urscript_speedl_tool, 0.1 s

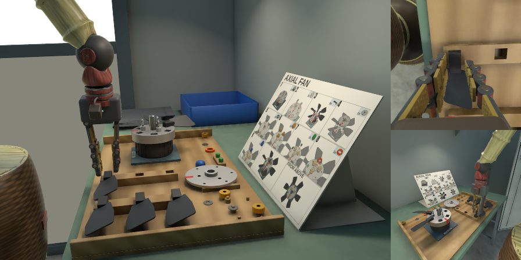R -233 314 797, -2 100 8, 99 1 17, 28. Base. Camera 387, -1 28 96, 100 3 0

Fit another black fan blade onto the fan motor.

speedl(in_tool([0.000, 0.000, 0.037, 0.00, 0.00, 0.00]), a=5)
rq_move(200)
set_base([0.000, 0.000, 0.00])
